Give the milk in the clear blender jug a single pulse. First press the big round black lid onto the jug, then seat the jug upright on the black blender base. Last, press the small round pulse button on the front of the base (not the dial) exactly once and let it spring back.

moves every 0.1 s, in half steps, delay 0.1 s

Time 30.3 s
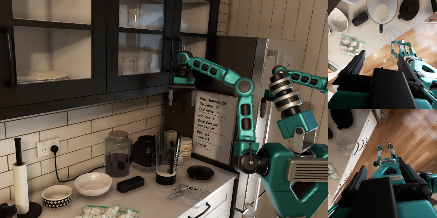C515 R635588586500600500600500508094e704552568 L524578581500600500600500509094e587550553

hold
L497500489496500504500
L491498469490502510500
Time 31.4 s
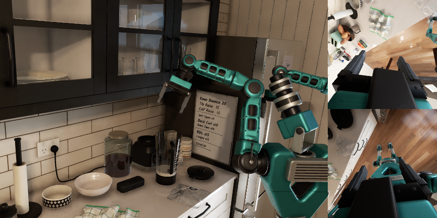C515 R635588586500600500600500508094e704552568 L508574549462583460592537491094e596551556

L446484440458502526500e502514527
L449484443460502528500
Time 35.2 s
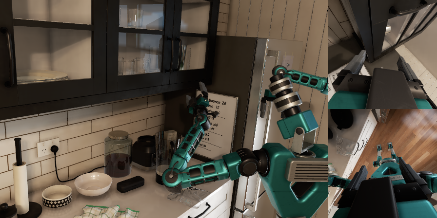C515 R635588586500600500600500508094e704552567 L543566614489451587554424464094e517644523

L519582552455496512500
L522584543455498512500
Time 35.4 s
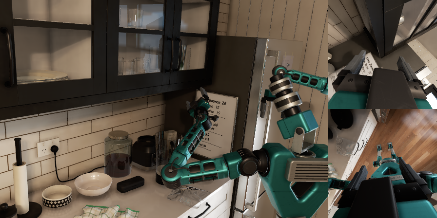C515 R635588586500600500600500508094e704552568 L545576620489466594559422479094e516639521

L525584535452498512500
L526584528454498514500
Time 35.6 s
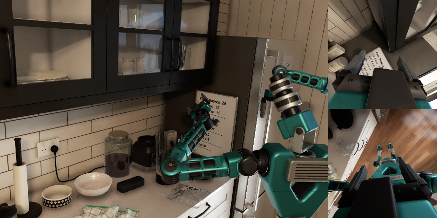C515 R635588586500600500600500508094e704552568 L548585625490483598563423493094e514633520

L526582519455498512500
L523584514454498514500
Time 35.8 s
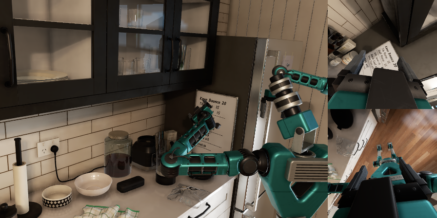C515 R635588586500600500600500508094e704552567 L551595627490500599567426507094e514626521

L520582505455498515500
L517582500455498515500
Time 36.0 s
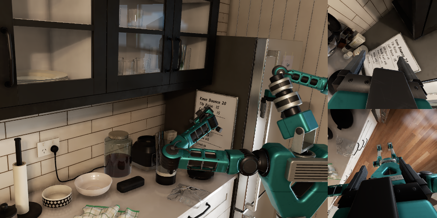C515 R635588586500600500600500508094e704552567 L553604629488517598571433520094e513618521

L515582495455496512500e510424518
L514580494455496512500
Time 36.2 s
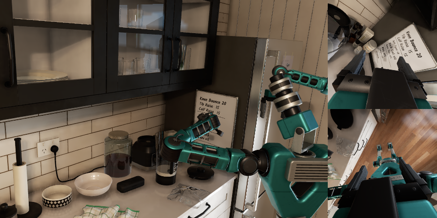C515 R635588586500600500600500508094e704552567 L555613628485533593574441532094e514609522

L513582493454498514500
L514582491455498515500e528424543
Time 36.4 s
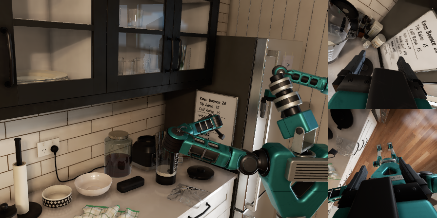C515 R635588586500600500600500509094e704552567 L556622627482547586577452542094e516601525

L517584488455498515500e531434555
L520586488455498512500
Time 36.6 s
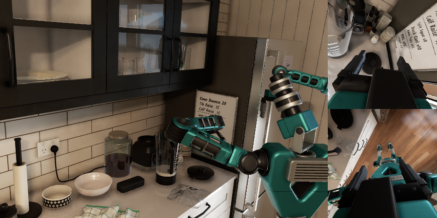C515 R635588586500600500600500509094e704552568 L558632626478560577579465551094e519592530

L518588487455498512500
L517588483456498514500
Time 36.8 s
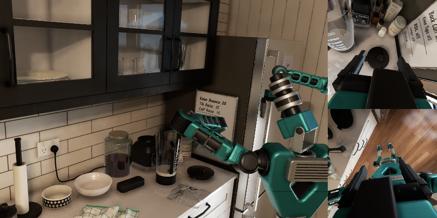C515 R635588586500600500600500508094e704552568 L560642625474572565580478556094e523585537

L514574483463498512500
L508552489473498508500
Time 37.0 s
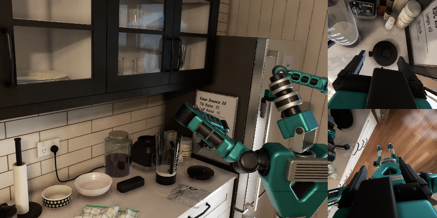C515 R635588586500600500600500508094e704552568 L562651623469580552580492559094e528580545

L503528491486500503500
L501510496494500500500
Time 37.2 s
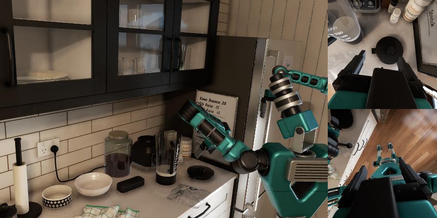C515 R635588586500600500600500508094e704552568 L563656622467583545580499560094e532578551

hold
L499500501
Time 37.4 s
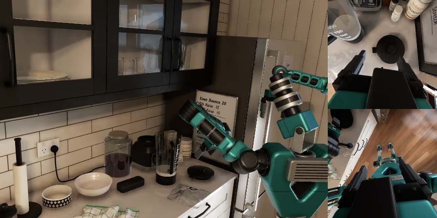C515 R635588586500600500600500508094e704552568 L563657622467583544580500560094e533578552

hold
hold
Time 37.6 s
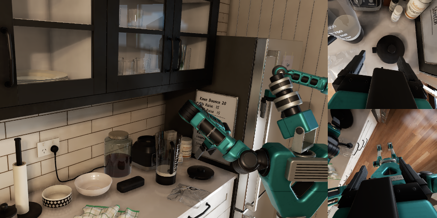C515 R635588586500600500600500508094e704552568 L563657622467584544580500560094e533578552

hold
L501500501501502501474
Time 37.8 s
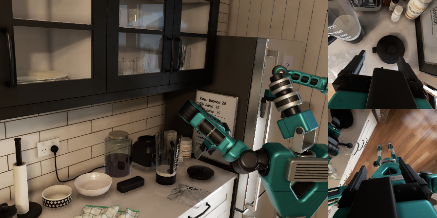C515 R635588586500600500600500508094e704552568 L562657622467584544580500560094e533578552

L502510507501506501500
L502522513501514501500
